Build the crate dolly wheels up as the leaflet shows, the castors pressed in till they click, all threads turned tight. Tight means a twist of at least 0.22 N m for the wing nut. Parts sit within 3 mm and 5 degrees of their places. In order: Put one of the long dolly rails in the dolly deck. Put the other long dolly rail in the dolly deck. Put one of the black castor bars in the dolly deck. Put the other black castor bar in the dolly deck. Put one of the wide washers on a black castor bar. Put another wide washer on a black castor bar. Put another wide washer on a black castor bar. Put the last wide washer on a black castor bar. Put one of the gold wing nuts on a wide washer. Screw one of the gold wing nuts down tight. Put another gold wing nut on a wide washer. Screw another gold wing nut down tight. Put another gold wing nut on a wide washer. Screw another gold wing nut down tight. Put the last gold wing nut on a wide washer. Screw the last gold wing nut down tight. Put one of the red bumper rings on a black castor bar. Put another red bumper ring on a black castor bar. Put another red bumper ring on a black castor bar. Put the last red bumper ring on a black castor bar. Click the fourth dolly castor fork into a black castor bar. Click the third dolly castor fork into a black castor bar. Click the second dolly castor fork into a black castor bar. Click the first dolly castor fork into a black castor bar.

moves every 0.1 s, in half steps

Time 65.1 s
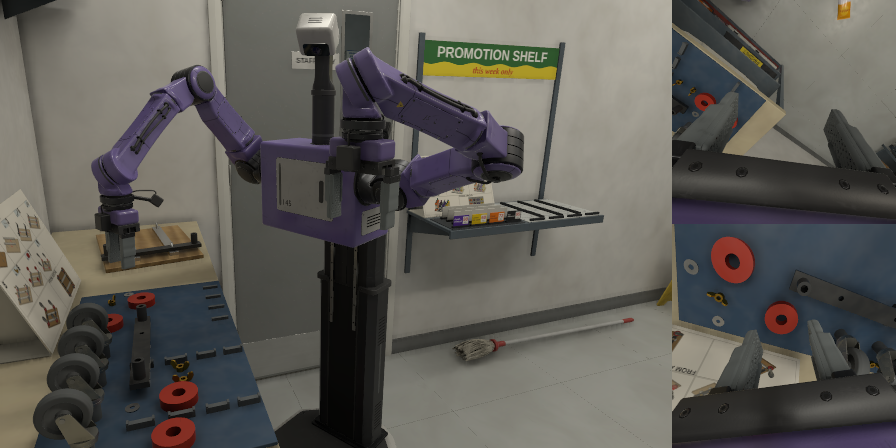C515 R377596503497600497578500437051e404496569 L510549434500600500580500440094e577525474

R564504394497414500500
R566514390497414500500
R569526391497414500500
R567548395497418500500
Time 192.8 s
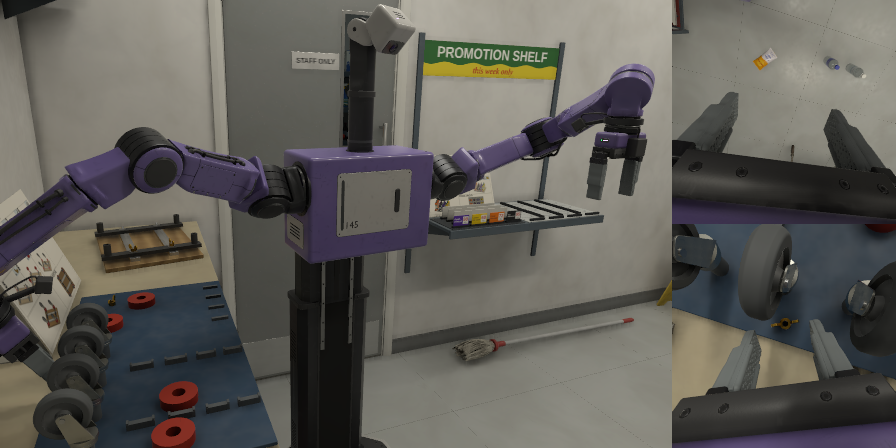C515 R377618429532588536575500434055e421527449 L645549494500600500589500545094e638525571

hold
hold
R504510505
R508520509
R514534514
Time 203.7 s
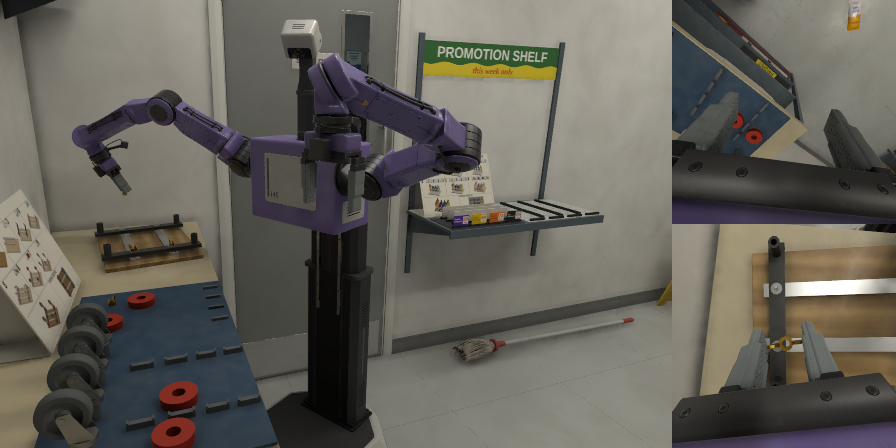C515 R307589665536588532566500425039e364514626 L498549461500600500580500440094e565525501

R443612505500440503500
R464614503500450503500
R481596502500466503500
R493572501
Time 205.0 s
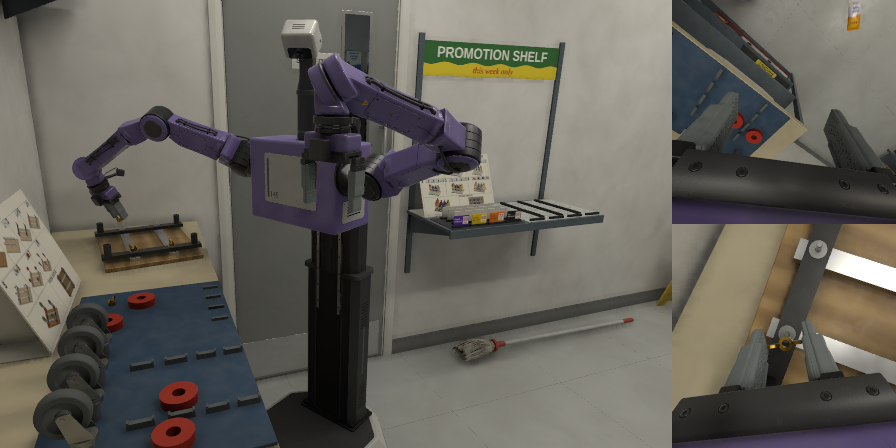C515 R300613667524588541587500450039e358525625 L498549460500600500580500440094e565525501

R508534514
R505530506
R501522502
R500518500
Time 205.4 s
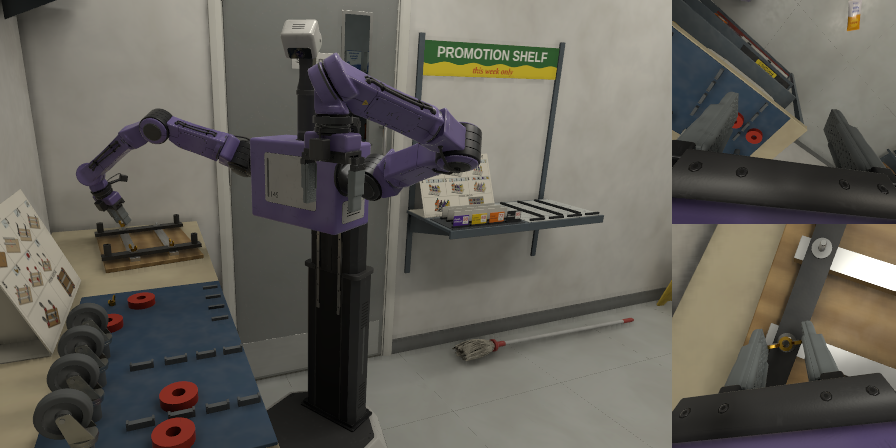C515 R302619669524588541587500450039e358527626 L498549461500600500580500440094e565525501

hold
hold
R500504500
hold
hold
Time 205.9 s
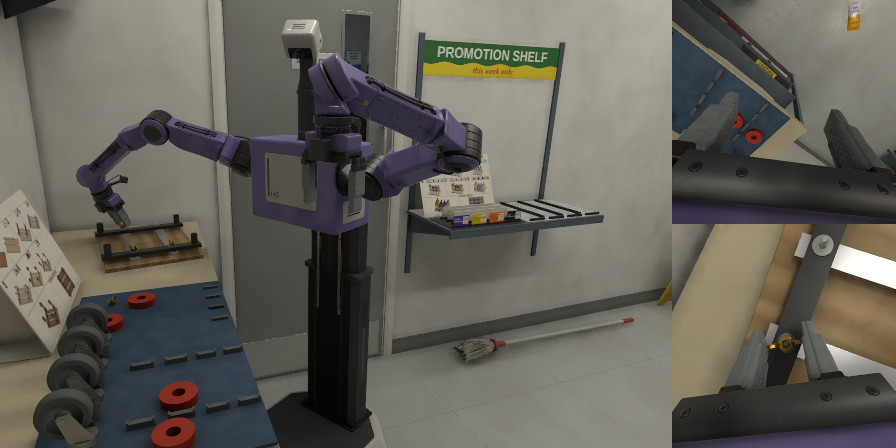C515 R302620669524588542587500450039e357528626 L498549461500600500580500440094e565525501

R500504500500500500513
hold
hold
hold
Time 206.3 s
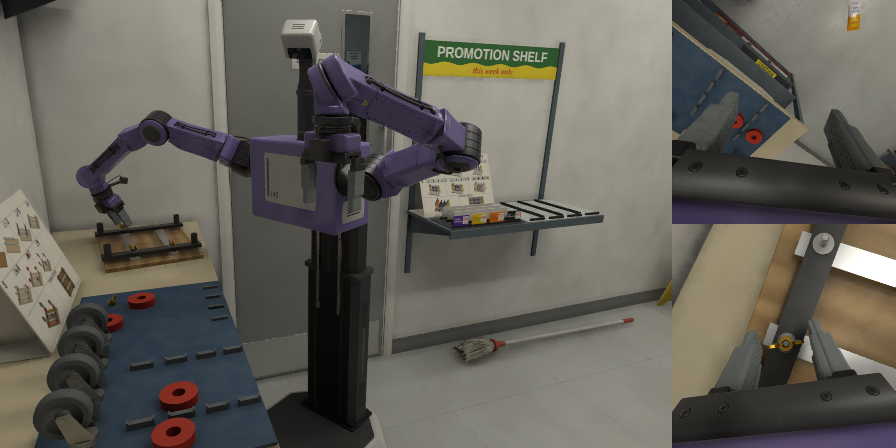C515 R301620669524588542587500450052e357528626 L498549461500600500580500440094e565525501

R500500500491500505500
R502504499476500514500
R499506496461500521500
R495504491453500528500
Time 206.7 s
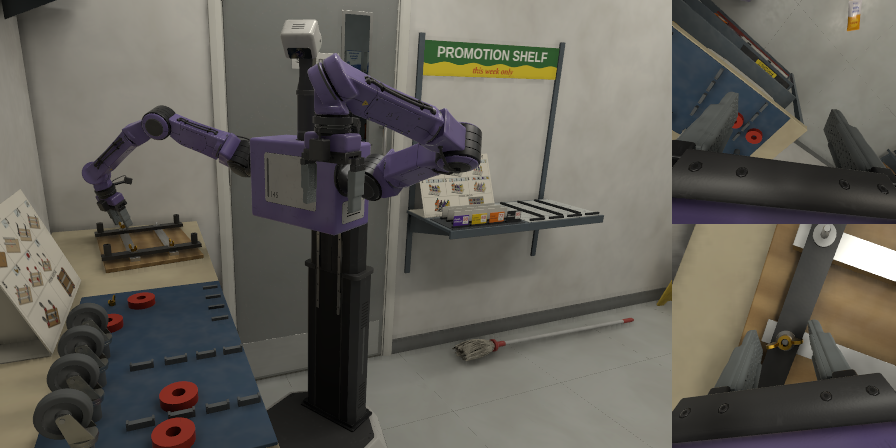C515 R301621669517594530587500451052e358524630 L498549460500600500580500440094e565525501

R494500489451510532500e528452575
R495500491451530535500e530458576
R496500495461562531500
R499500498475596523500
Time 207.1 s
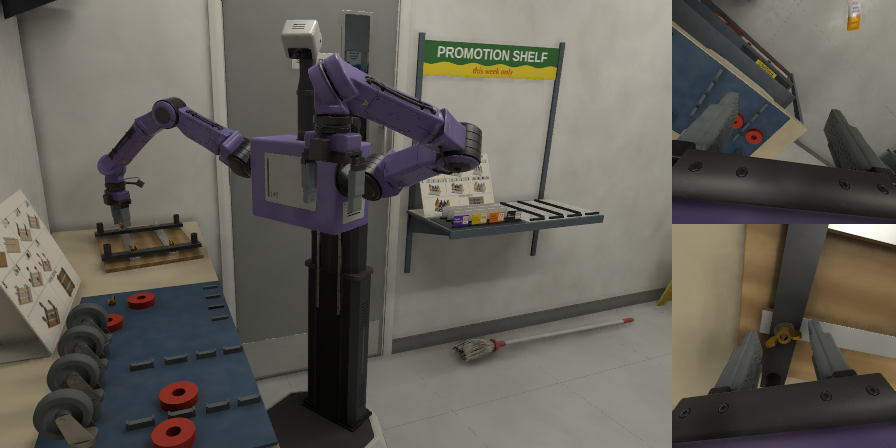C515 R301621667502600504576501435052e363517641 L498549461500600500580500440094e565525501

R499500498489624512500
R499500498495638504500
R499500498498644501500
R499500498500646500500
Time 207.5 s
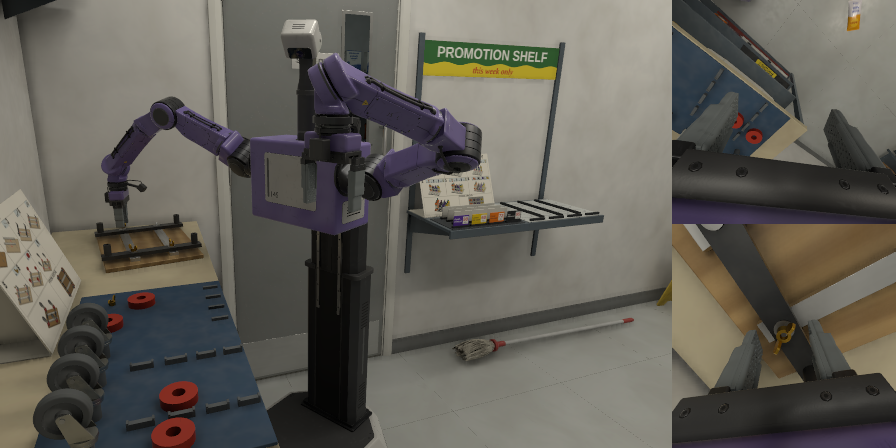C515 R301621667500600500511500401052e362517639 L498549460500600500580500440094e565525501

R500500500500632500500
R501498502500610500500
R501498502500576500489
R503498503
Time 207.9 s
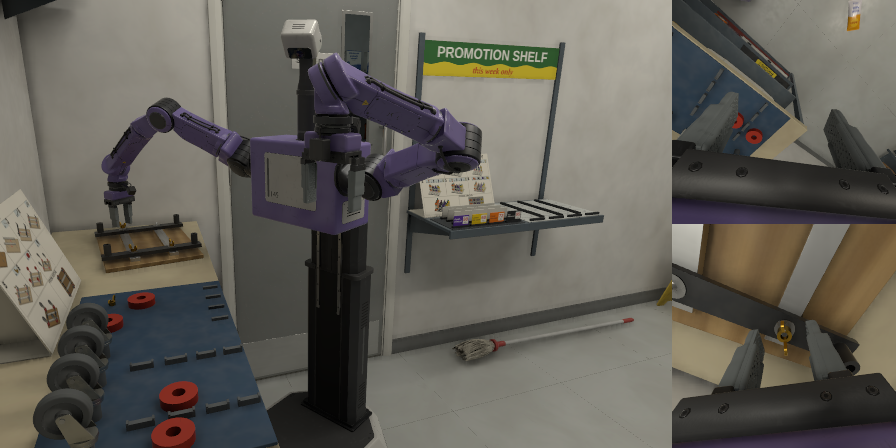C515 R301621667500600500454500411041e361518634 L498549461500600500580500440094e565525501

R492500512500518500500
R474500529
R468500544
R477502554
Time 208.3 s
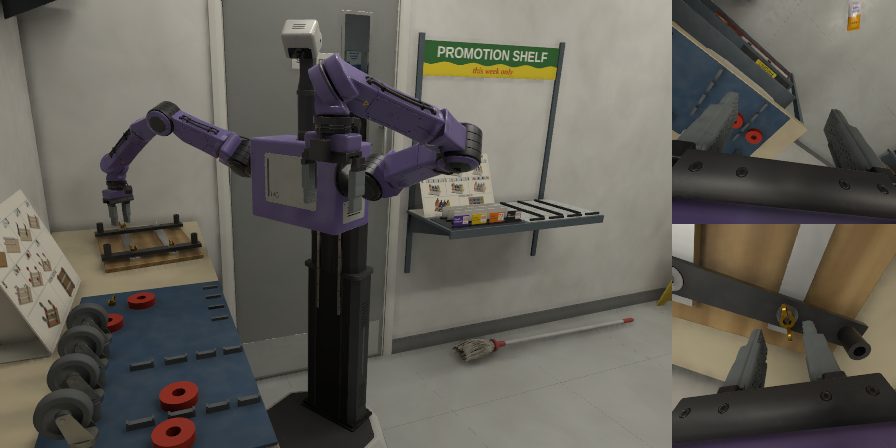C515 R297621672500600500450500413041e360521636 L498549460500600500580500440094e565525501

R498502555
R522500549
R542498533
R560498511
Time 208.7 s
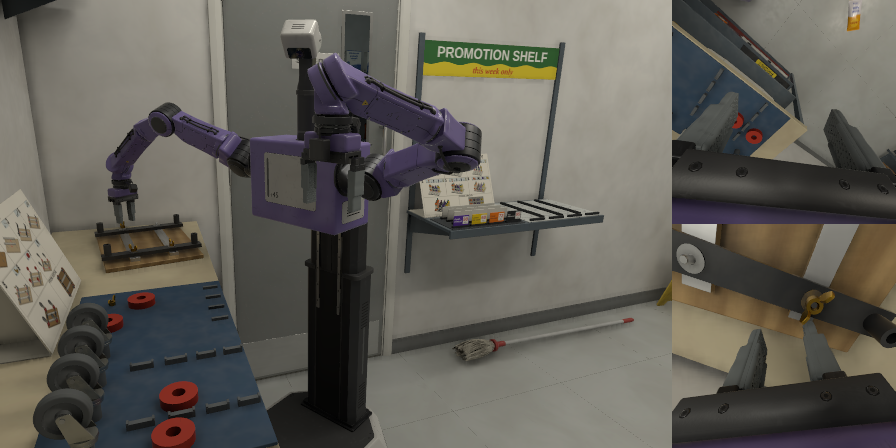C515 R300621679500600500450500413041e360522640 L498549460500600500580500440094e565525501

R568500489e517456471
R569500468
R556500455
R533498445
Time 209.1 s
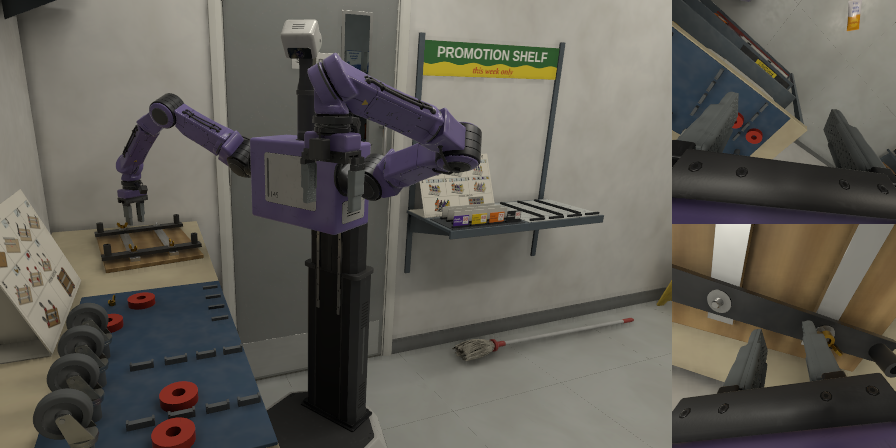C515 R310621674500600500450500413041e363515635 L498549461500600500580500440094e565525501

R504498445
R480500449
R457502466
R440502487
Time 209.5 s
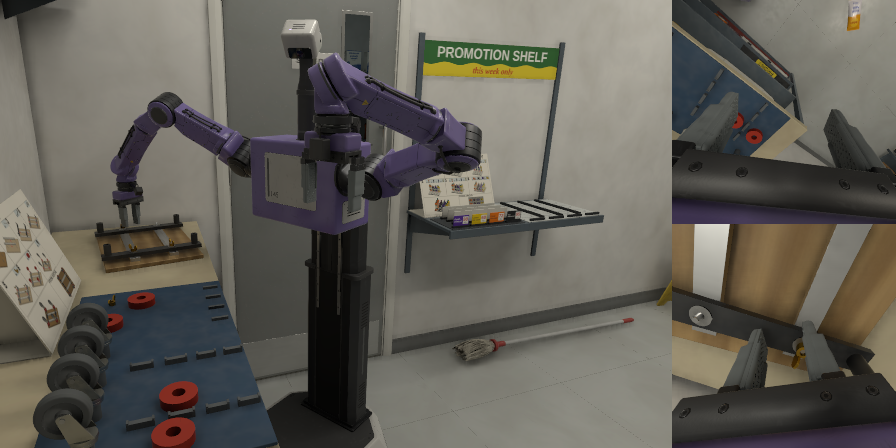C515 R307621667500600500450500413040e363514631 L498549461500600500580500440094e565525501

R432500508
R433500531
R445500547
R467502558
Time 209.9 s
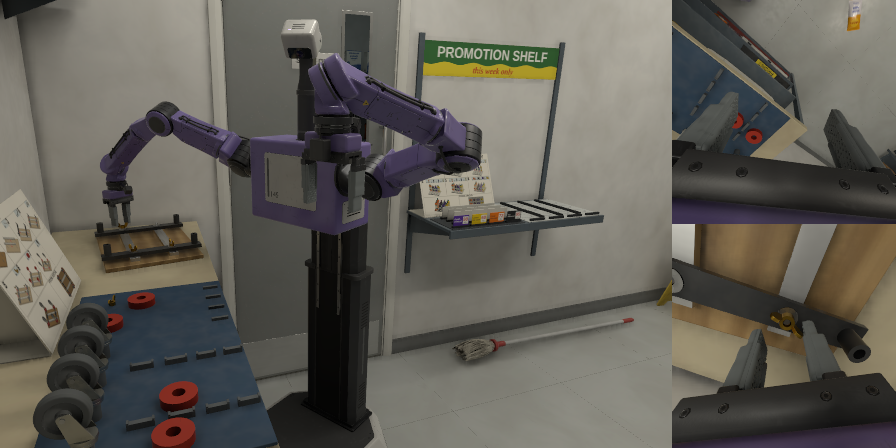C515 R297621671501600500451500413041e360522635 L498549461500600500580500440094e565525501

R497502557
R520500551
R543500534
R558500515
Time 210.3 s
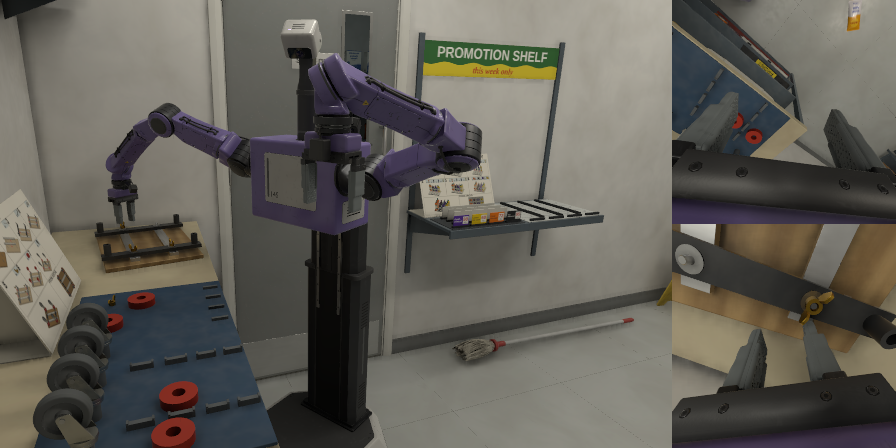C515 R300621678500600500451500413041e360523640 L498549460500600500580500440094e565525501

R566500490
R567498469
R558498454
R534498444
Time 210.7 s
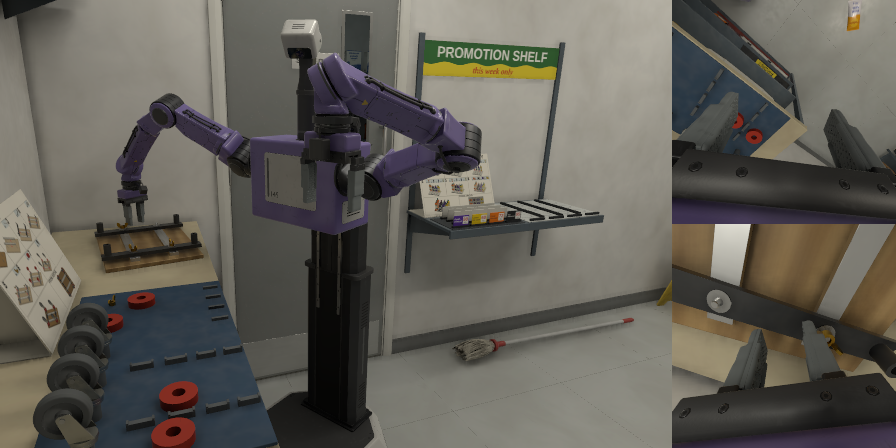C515 R310621674500600500450500413041e363515636 L498549461500600500580500440094e565525501

R504500445
R478502451e495506468
R470502463
R477500475
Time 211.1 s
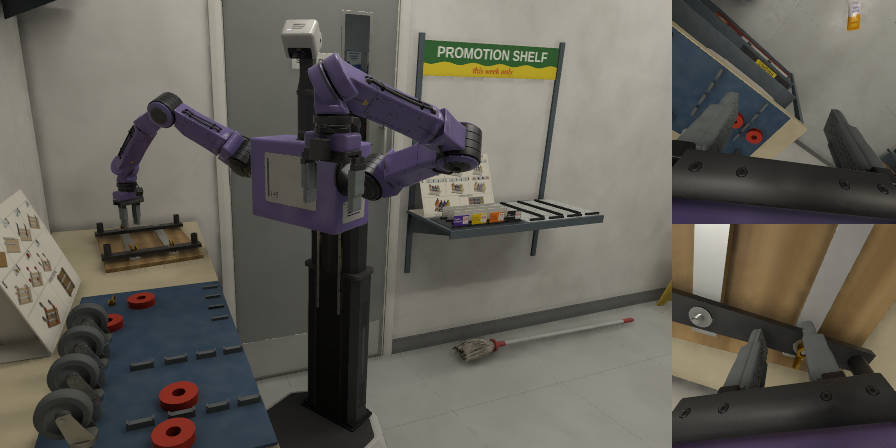C515 R309621668500600500450500413040e363514631 L498549461500600500580500440094e565525501

hold
hold
hold
hold
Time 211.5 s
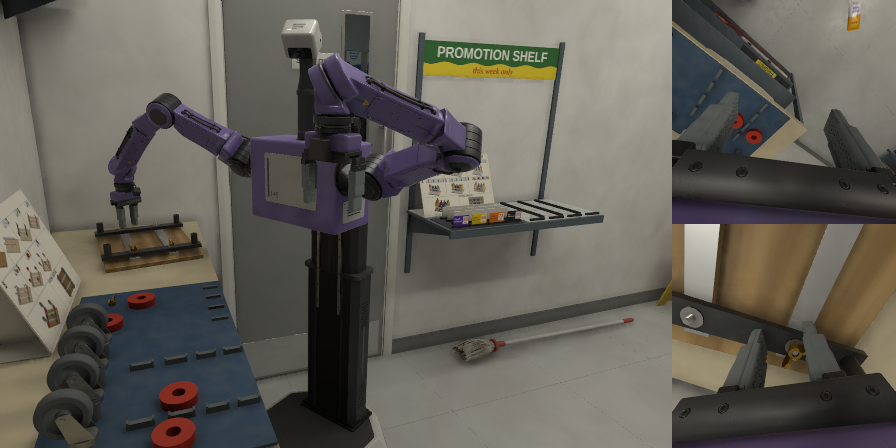C515 R307621666500600500451500413041e363515630 L498549461500600500580500440094e565525501

R475500507
R454500514
R454502514
R470502511
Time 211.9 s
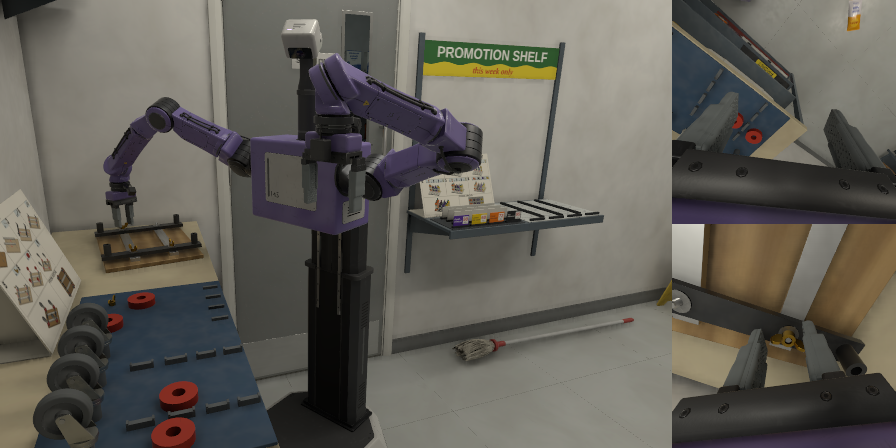C515 R302621667500600500451500413041e361518632 L498549460500600500580500440094e565525501

hold
hold
hold
hold
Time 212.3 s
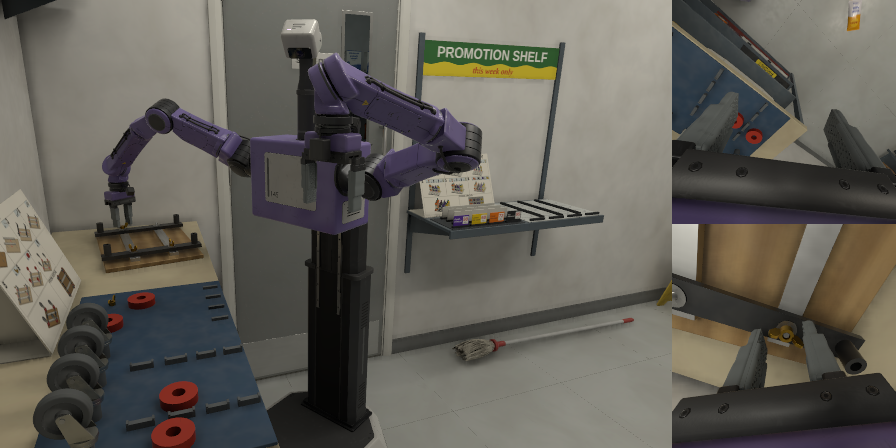C515 R301621668500600500451500413041e361519632 L498549460500600500580500440094e565525501

hold
R481500518
R465500533
R468500549
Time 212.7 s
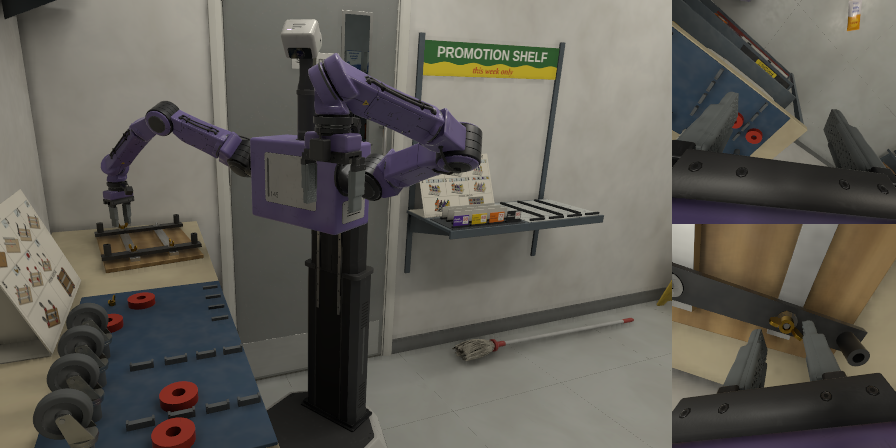C515 R298621670500600500451500413041e360521634 L498549460500600500580500440094e565525501

R486502555
R510502554
R532500543
R551500525
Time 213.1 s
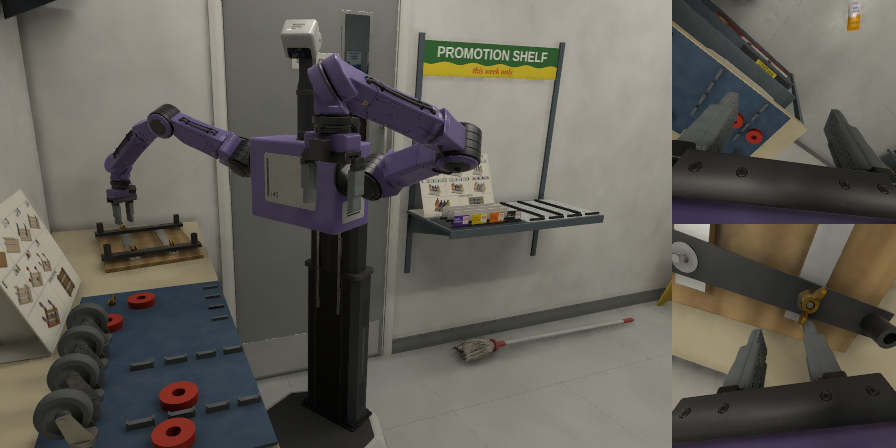C515 R299622678500600500451500413041e359523639 L498549461500600500580500440094e565525501

R565500501
R568500479
R564498461
R545498448
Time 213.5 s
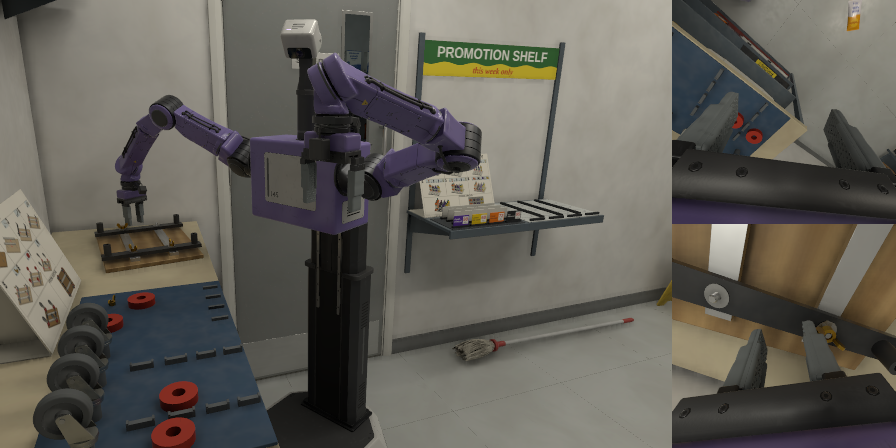C515 R309622675500600500450500413041e362516636 L498549461500600500580500440094e565525501

R519498444
R492500445
R469502455
R450502476
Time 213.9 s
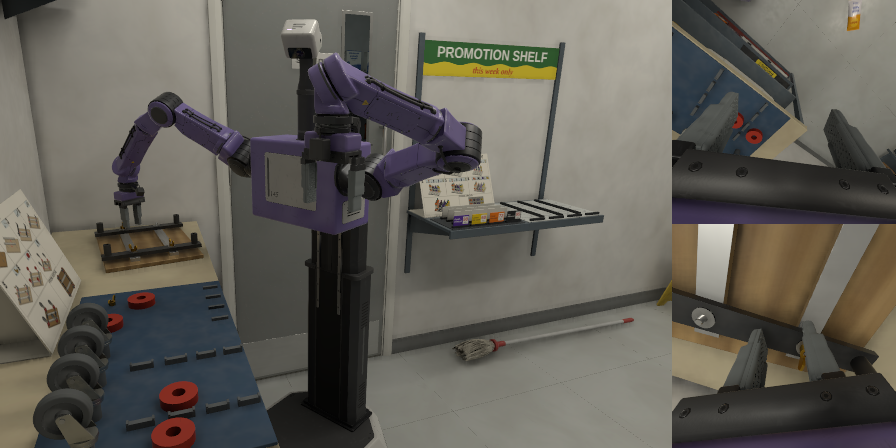C515 R308622668500600500450500413040e363514631 L498549461500600500580500440094e565525501

R436500497
R431500522
R435500540
R455502552e482546535
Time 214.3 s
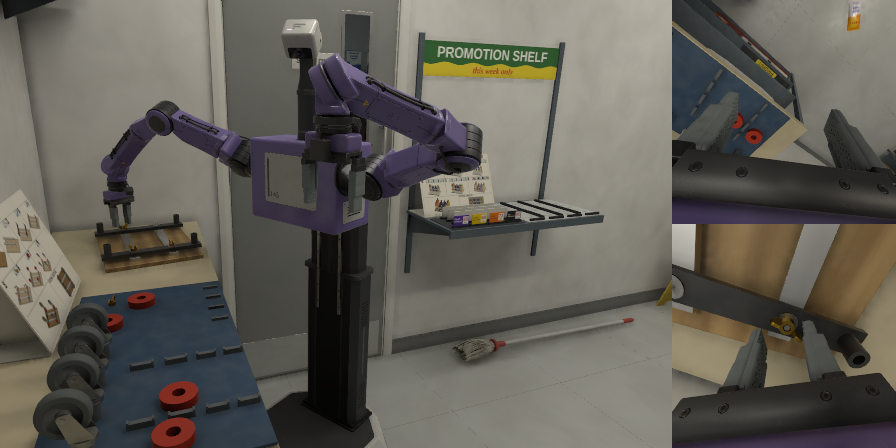C515 R298622670500600500451500413041e360521634 L498549460500600500580500440094e565525501

R482502558
R510500554
R532498543
R553498524
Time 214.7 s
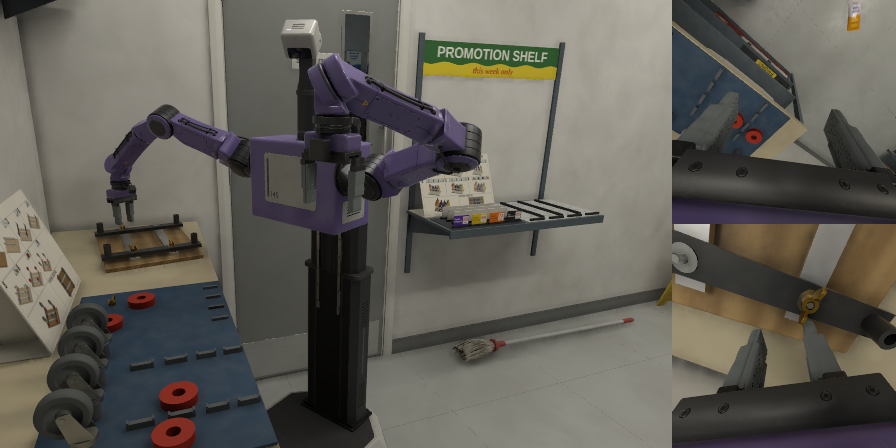C515 R299622678500600500451500413041e359524639 L498549460500600500580500440094e565525501

R565500501
R568500479
R564500461
R545500448
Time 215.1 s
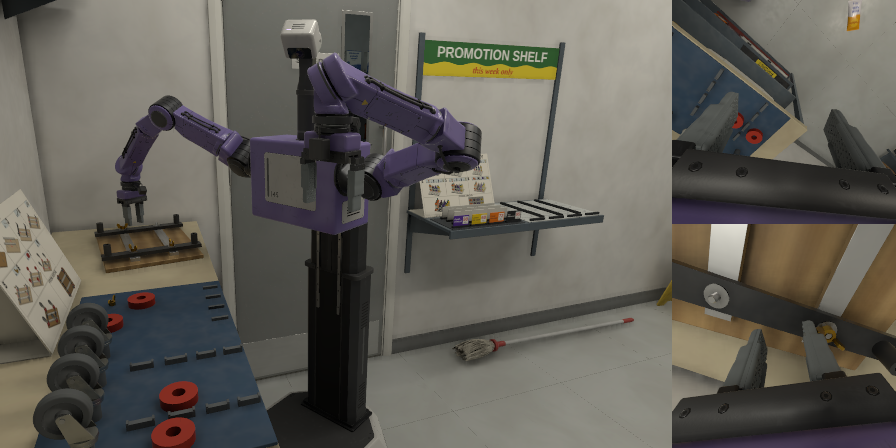C515 R309622675500600500450500413041e362517636 L498549461500600500580500440094e565525501

R519498444
R490500446
R469502455
R450500476
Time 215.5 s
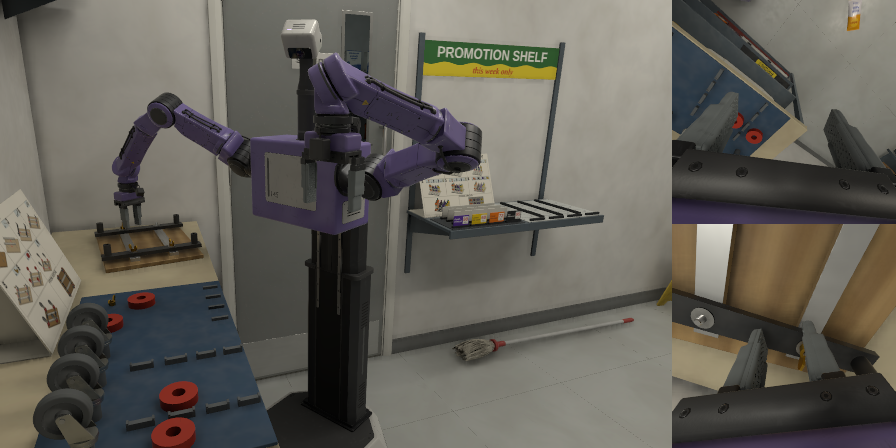C515 R308622668500600500450500413040e363515631 L498549461500600500580500440094e565525501

R438502493500494500500
R448506503500470500500
R466512502500440500500
R484514500500416500500
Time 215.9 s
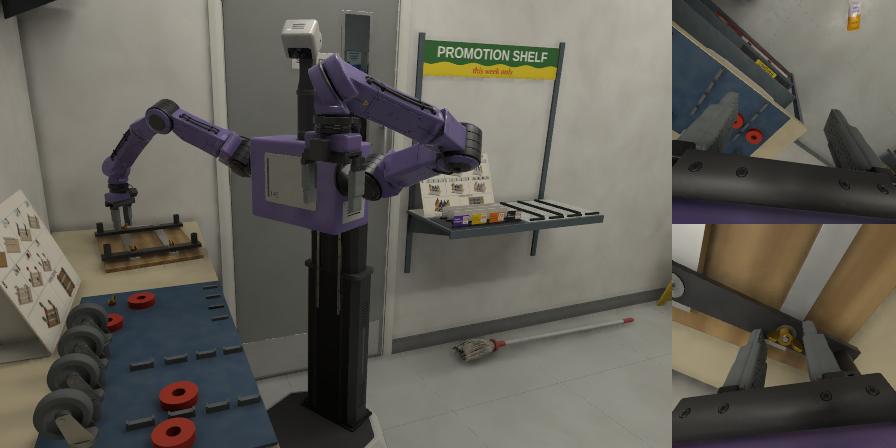C515 R301623667501600500467501405041e361519633 L498549461500600500580500440094e565525501

R496514501498410501460
R500508500498432501500
hold
Re499502496
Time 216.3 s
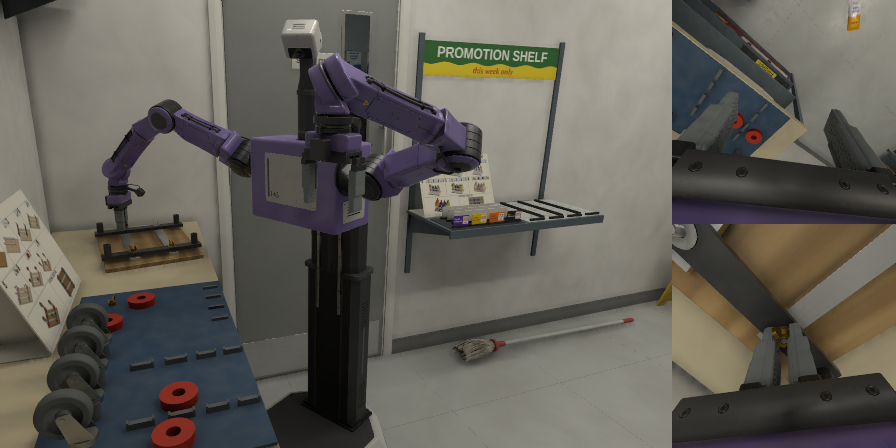C515 R301624667500600500502500400014e361520637 L499549461500600500580500440094e565525501

hold
hold
hold
hold
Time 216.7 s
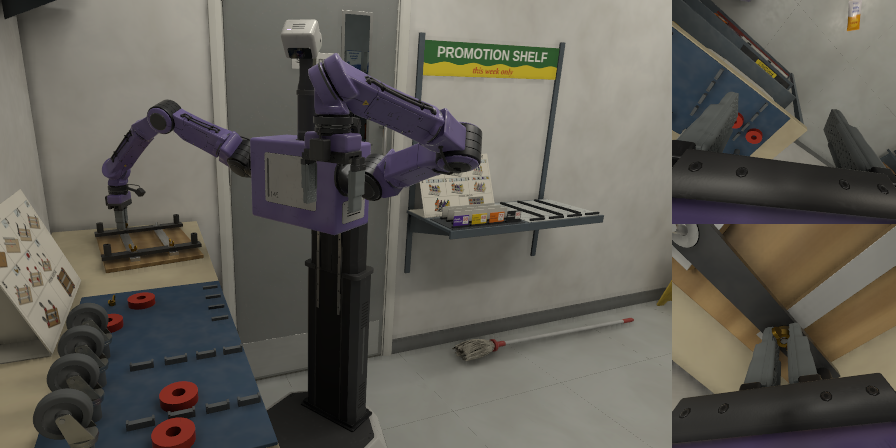C515 R301624667500600500503500400014e361520636 L498549460500600500580500440094e565525501

R500502500500548500500
R500502500500594500500
R500502500500634500500
R500502500500650500500
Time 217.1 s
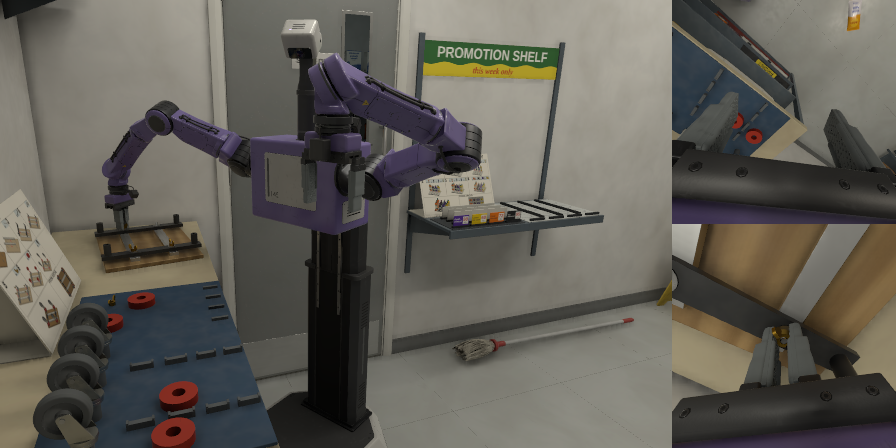C515 R301624667500600500457500410014e360521633 L498549461500600500580500440094e565525501

R500502500500656500500
R500502500500654500500
R500502500500634500500
R500502500500604500500
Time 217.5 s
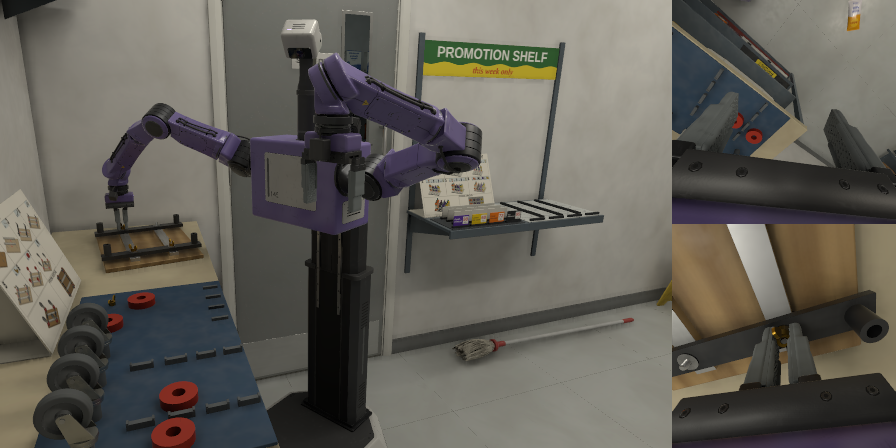C515 R301624667500600500406500466014e359523629 L498549461500600500580500440094e565525501

R500502500500566500500
R500502500500536500500
hold
hold
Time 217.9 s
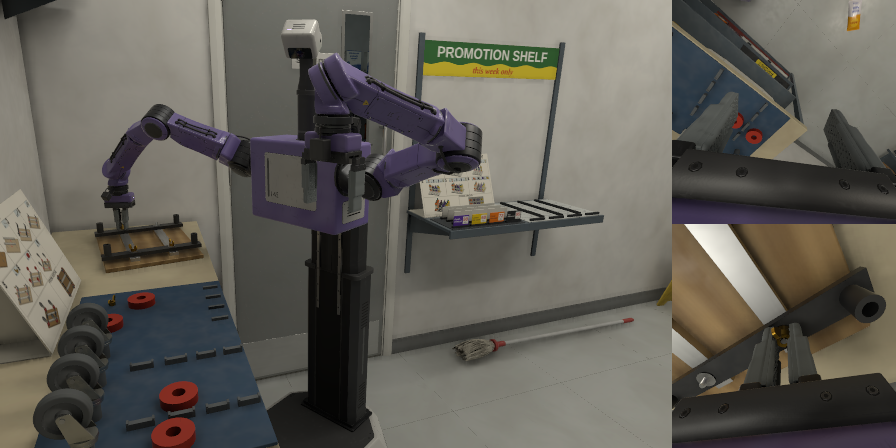C515 R301624667500600500401500486014e359524627 L498549461500600500580500440094e565525501

hold
hold
R500502500500504500533
hold
hold
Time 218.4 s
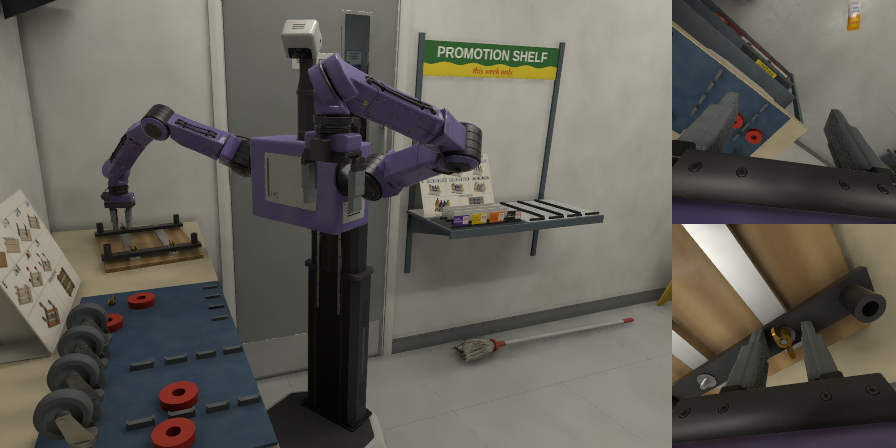C515 R301625667500600500401500487048e359524627 L498549461500600500580500440094e565525501

hold
R501490502
R501474502
R502460496e509480485
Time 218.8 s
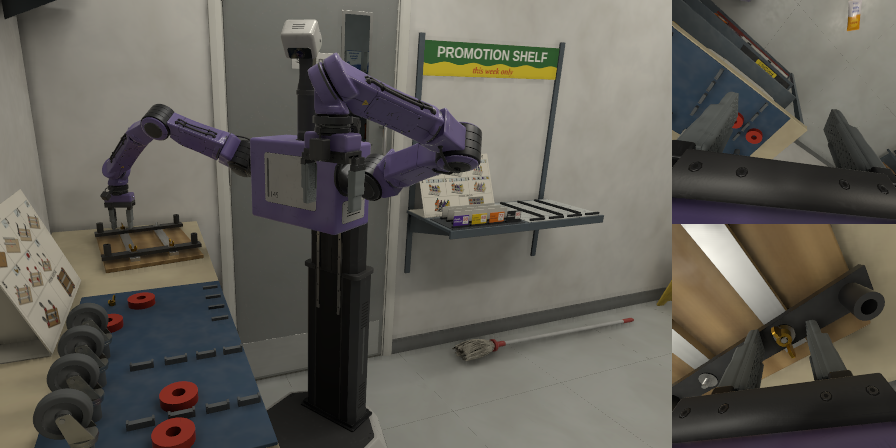C515 R301623667500600500401500488047e359523627 L498549461500600500580500440094e565525501

R506452488
R514452466
R524456437
R536464404
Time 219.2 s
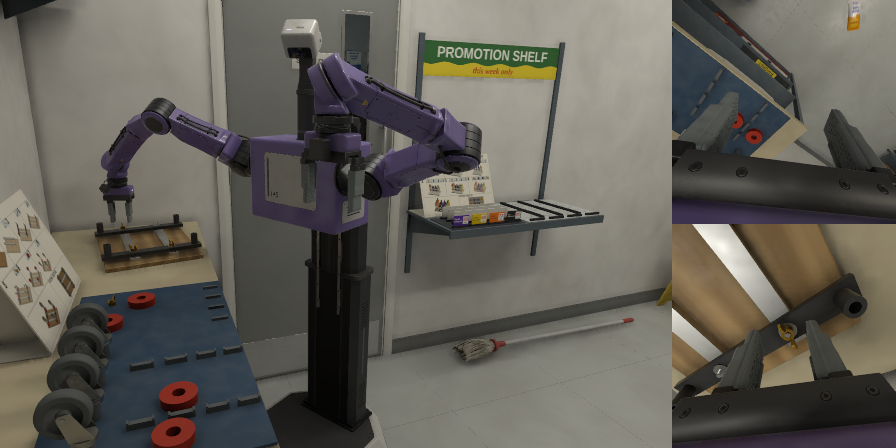C515 R302617665499600500401499488047e362518622 L498549461500600500580500440094e565525501

R549472376499502498500
R557478354499502498485
R562484344e568460396
R564488340502502499500
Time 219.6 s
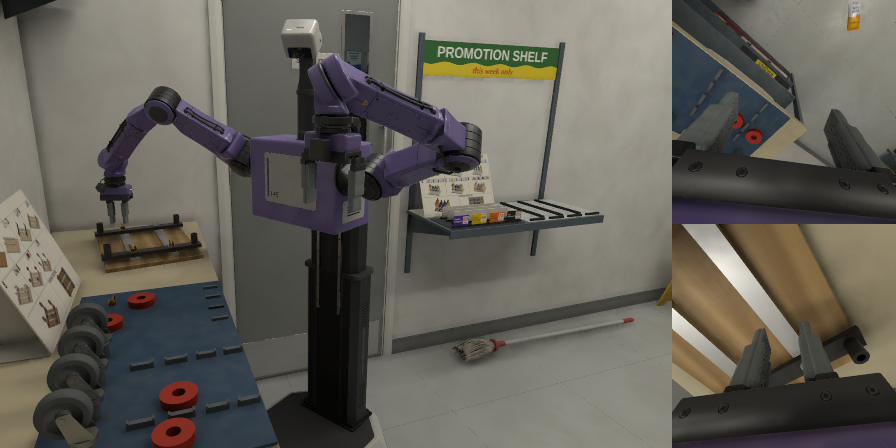C515 R309612645499600500401499489033e370509608 L498549461500600500580500440094e565525501

R565492339
R564496338
R564498338499502498500
R565498339
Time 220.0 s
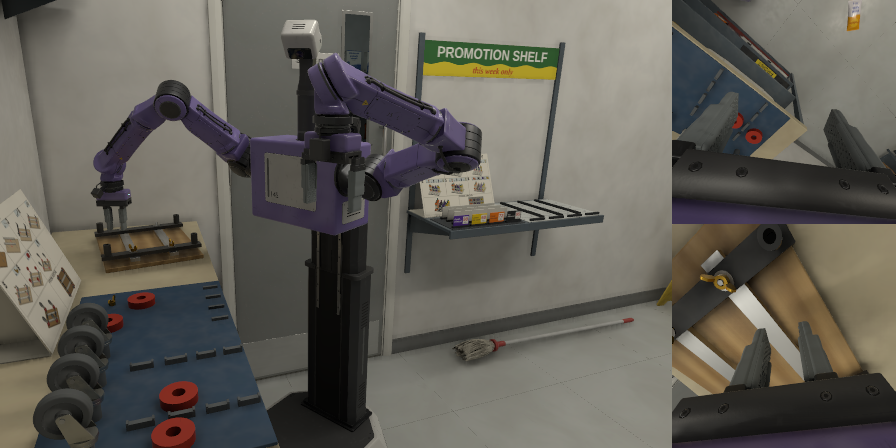C515 R320611617499600501401499489032e383506593 L498549460500600500580500440094e565525501

R565500339499504498500e585496427
R565500339e584504429
R564502338
R564504338499502498500e569498462
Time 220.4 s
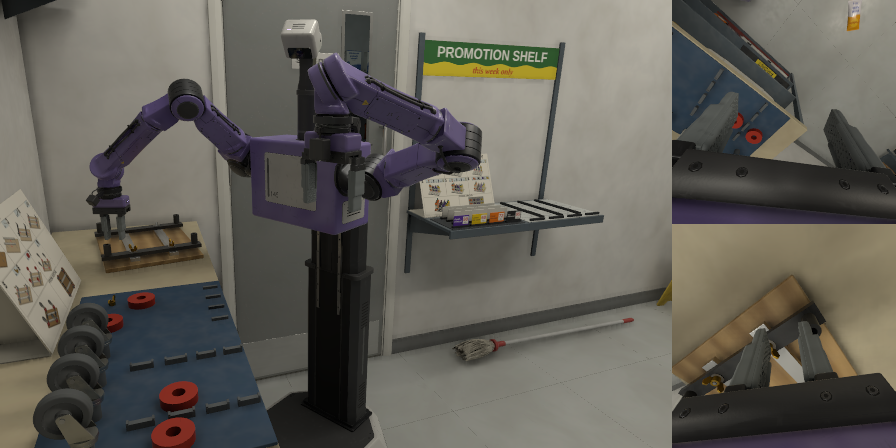C515 R330611591499600501400500491032e397505581 L498549461500600500580500440094e565525501

R564504338e550488485
R564504338499502498500e531480503
R564504338e515482509
R563506336497502500500e505494503
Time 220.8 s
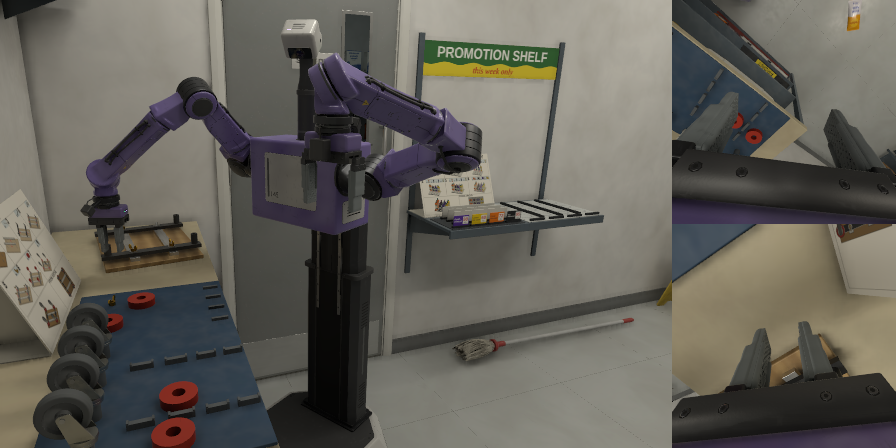C515 R340611566500600501400500492032e404504580 L498549461500600500580500440094e565525501

R563508336e501506494
R561510340e497520484
R560514349e499532473
R552520368500502500500e501540466
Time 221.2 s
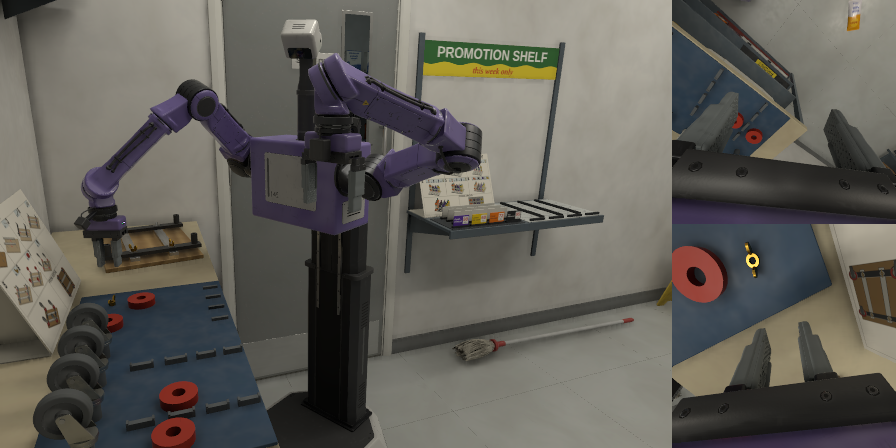C515 R350613541500600501400500493032e404506577 L498549460500600500580500440094e565525501

R543528394e493540469
R529534425e487536477
R517536458
R508532481497500500500
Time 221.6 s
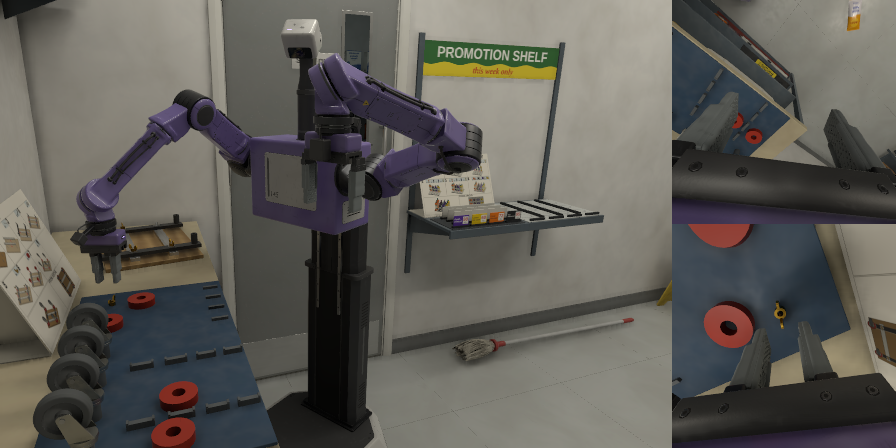C515 R356618526500600501400500493032e403512573 L498549460500600500580500440094e565525501

hold
hold
hold
hold
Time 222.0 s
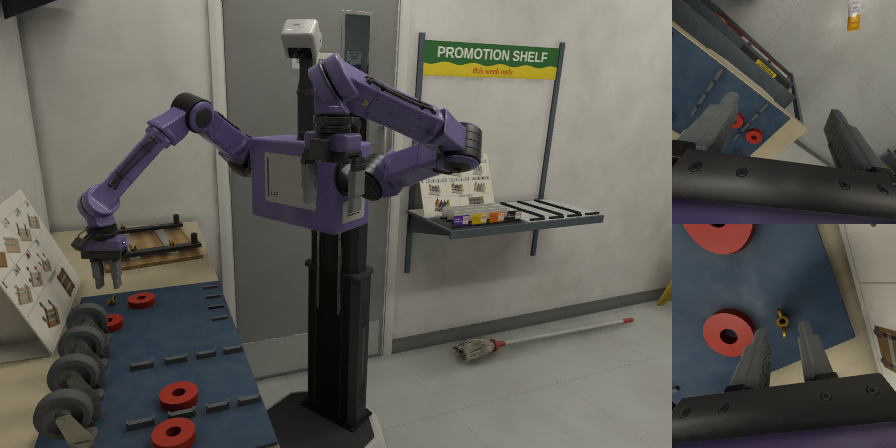C515 R356620525500600500400500494032e402513572 L498549461500600500580500440094e565525501

hold
R500510500
R501522502
R504540502
R504550502
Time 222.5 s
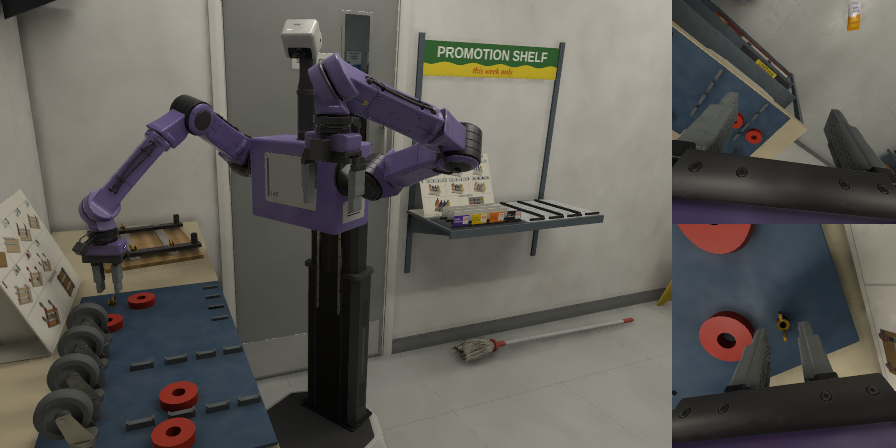C515 R356624526500600500400500493032e402515572 L498549461500600500580500440094e565525501

R501550502
R500546500
R498536501
R500528500
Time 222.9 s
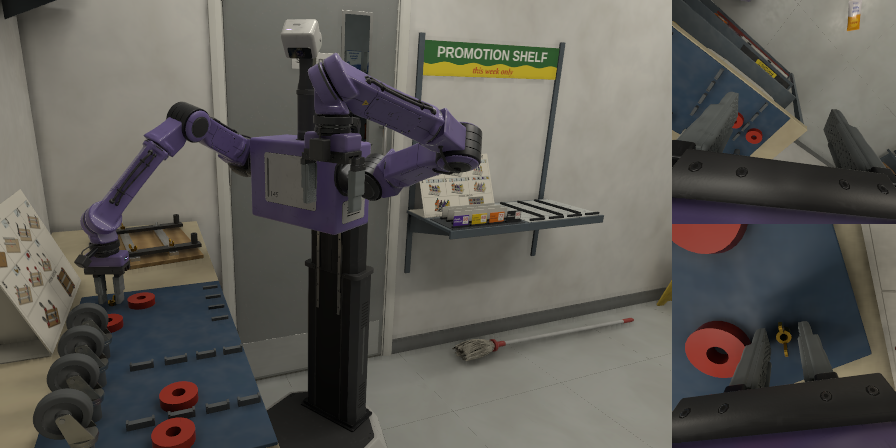C515 R356631526500600500400500494032e400519570 L498549460500600500580500440094e565525501

hold
hold
R500502500
R500500500500500500468
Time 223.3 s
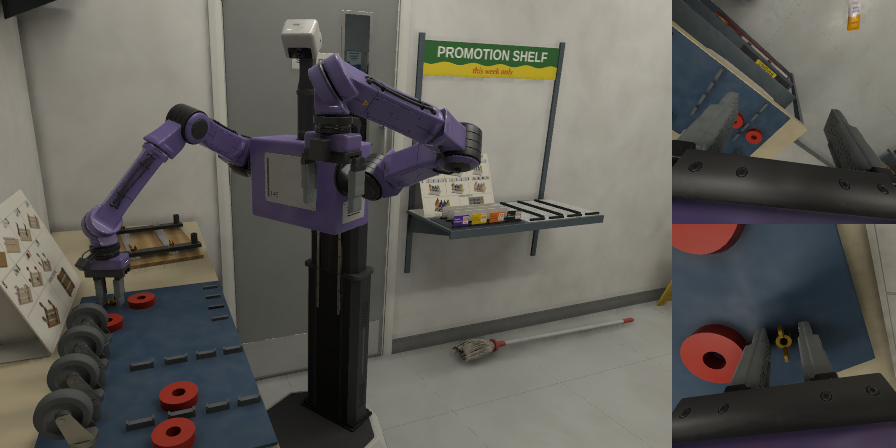C515 R357633525500600500400500493032e400520569 L498549460500600500580500440094e565525501

hold
hold
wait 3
R500484500
R500468503
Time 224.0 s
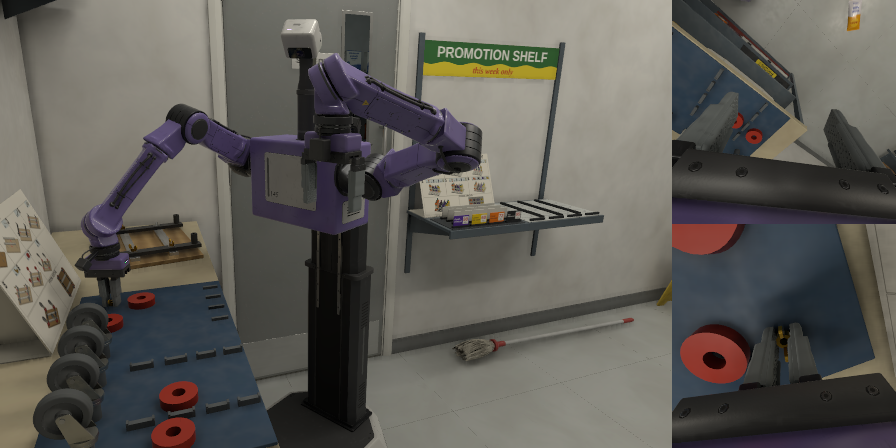C515 R357632525500600500400500494015e400520569 L498549460500600500580500440094e565525501

R497446515
R492434535
R484428567500498500500
R477432596
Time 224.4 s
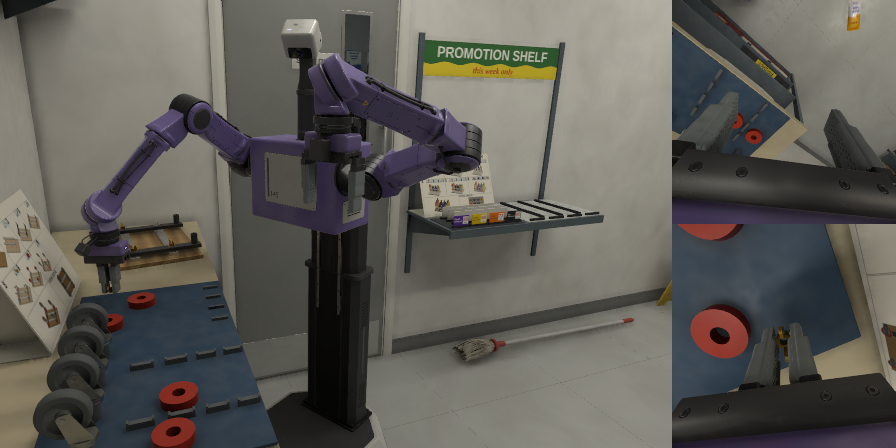C515 R355623530500600500400500493015e401513573 L498549460500600500580500440094e565525501

R471442624502496499500
R468454642502496499500
R465464654502494499500
R464472660502494499500
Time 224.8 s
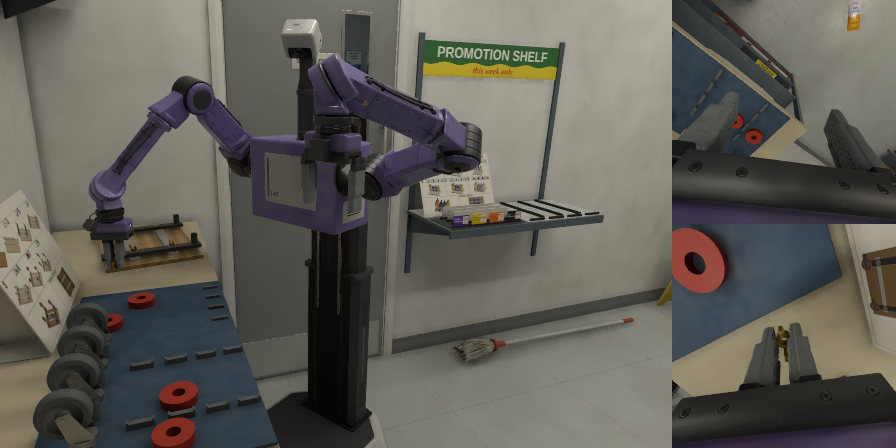C515 R350615550500600500400500491015e400501584 L498549461500600500580500440094e565525501

R464480663502494499500
R465484664502494499500
R467490666502492499500
R468492667
